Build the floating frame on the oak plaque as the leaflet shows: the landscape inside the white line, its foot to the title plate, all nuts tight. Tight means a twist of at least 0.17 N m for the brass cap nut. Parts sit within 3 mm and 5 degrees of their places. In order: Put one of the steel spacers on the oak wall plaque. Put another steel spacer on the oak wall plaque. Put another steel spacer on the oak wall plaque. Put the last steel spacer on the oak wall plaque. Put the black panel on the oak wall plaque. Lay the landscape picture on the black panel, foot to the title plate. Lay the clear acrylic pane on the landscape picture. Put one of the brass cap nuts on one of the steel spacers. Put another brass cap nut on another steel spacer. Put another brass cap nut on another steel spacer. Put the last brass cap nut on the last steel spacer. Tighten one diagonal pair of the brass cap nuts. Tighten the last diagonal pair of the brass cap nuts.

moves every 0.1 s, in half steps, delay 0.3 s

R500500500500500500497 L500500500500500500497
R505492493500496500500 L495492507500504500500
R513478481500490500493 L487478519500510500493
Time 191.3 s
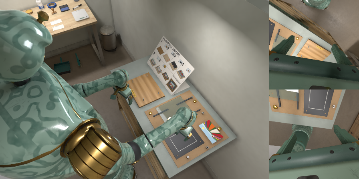C557 R550724328501600500574499433110e487677292 L474720382500600500427500568110e404677368

R523460463500482500500 L477460537500518500500
R533444447500472500492 L466444555500528500491
R537442446500472500500 L464444558500530500500
R530454456500476500500 L471454548500524500500
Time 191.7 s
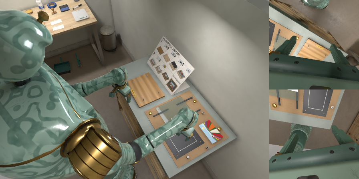C557 R553720324501600500579499438100e488677291 L472716386500600500432500573100e403677368

R525462463500480500500 L477460541502520500500e500496520
R524464465498482500500 L481460538502518500500e471488595
R525458461498480500492 L476456543500520502491e454472641
R534444453498474500500e530482531 L464448556498526502500e447448659
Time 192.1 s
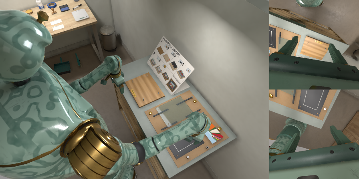C557 R559709314501600500589500454092e493676291 L466706397501600500447501585091e403677370

R544432441500468498492e537462576 L458434567498532500491e444428655
R550424429500464498500e548442601 L453424574498536500500e442410645
R547422426498460500492e565430583 L452420578498538502491e443398627
R549420424496460501500e577426551 L452418580498540502500e443392607
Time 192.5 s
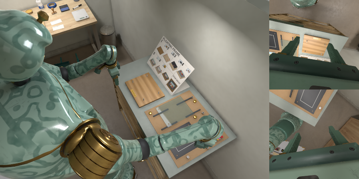C557 R565700306501600500595499468075e497674294 L460697406501600501461500592072e395671393

R550418421496460501492e582426523 L452416578498540500492e443392586
R552418419498460500500e584424502 L450416579498540500500e443396566
R552418419498460498492e583424486 L450416581500540500491e450410546
R552416421498460498500e578426473 L450416581500540500500e456418535
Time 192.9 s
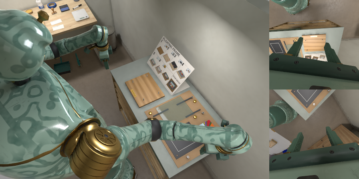C557 R575684290500600501600500496059e510660311 L450680423500600501488499599055e383651420

R552416421498460498491e574424459 L450418581500540500491e460424526
R552416421498460498500e570422448 L450418581500540500500e463426519
R552418421498460498494e562422439 L452418578500540500493e468426516
R547424426498462498500e552424439 L455424572500538500500e472430513
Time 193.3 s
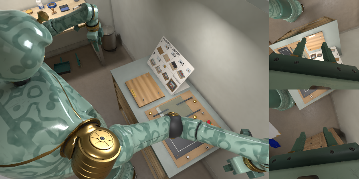C557 R586667274500600500597500526042e527644309 L440663440500600500518500598037e372632431

R543430435500468498497e542428441 L459432565502534500500e481440508
R531448451500476498500e528442452 L469450551502526500500e487456507
R522464467500484498500e516460466 L478466535500516502500e494468503
R513480483498492498500e507480482 L489482518500508502500e496482503
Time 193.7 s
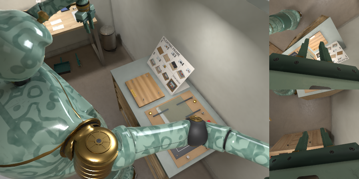C557 R596650258500600500586500552033e541627297 L430646456500600499545500589030e365616434

L497494505502502500503
L498500500502500500500
L500500500500500500494
hold
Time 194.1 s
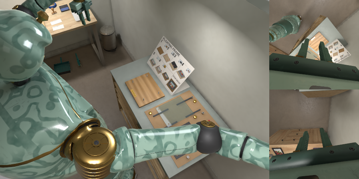C557 R600644252500600500580500560034e545618290 L426640462500600500554500584034e364609435

L500498498
R500500498
hold
hold
hold
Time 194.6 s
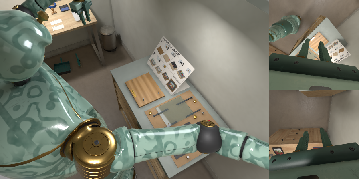C557 R600644252500600500580500560034e545618290 L426640462500600500554500584028e364609435

B502501502
B506503505
B510505508
R499498506500498500500 B514508511
B518510514
R499498504500500500500 B521512517
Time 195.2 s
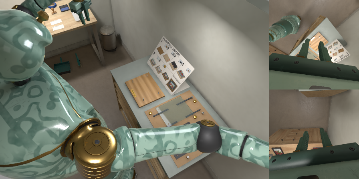C557 R601644255500600500579500561034e546618294 L425640463500600500553500585028e363609436

B524513519
B525514521
B526515521
B527515522
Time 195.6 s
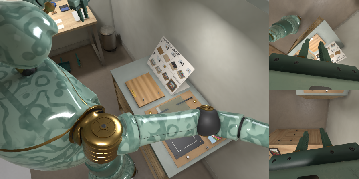C557 R606644272500600500576500565034e549618309 L421640473500600500550500587028e359609443

B526515521
B525514520
B523513518
B520511517
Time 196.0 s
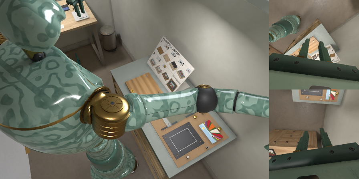C557 R611644297500600500572500569034e552618330 L414640485500600500544500590028e354609451

B517509514
R499500496 B513507510
B509505506
B504503503
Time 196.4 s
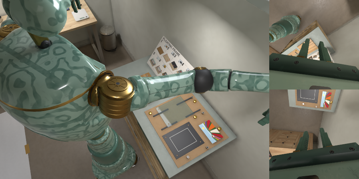C557 R614644317500600500568500573034e553618346 L407640495500600500539500592028e350609457

hold
hold
hold
hold
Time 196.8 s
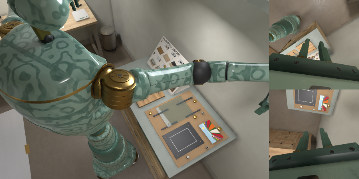C557 R614644324500600500567500574034e553618350 L405640498500600500538500593028e348609459

hold
hold
hold
hold
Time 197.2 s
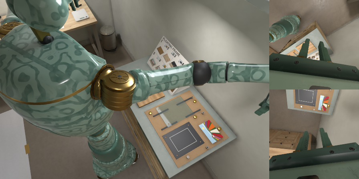C557 R614644323500600500567500574034e553618350 L405640498500600500538500593028e348609459

hold
hold
R500500500
R500506500e500506502 L500506500e498500500
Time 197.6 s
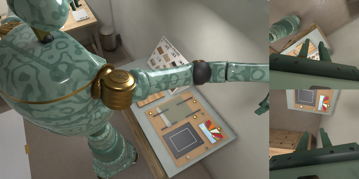C557 R614644323500600500567500574034e553618350 L405640498500600500538500593028e348609459

R500516500 L500516500
R498524500e499522504 L498526498e496514499
R498532498e499530504 L500532498e496522499
R500544498e501540504 L498542498e496532499
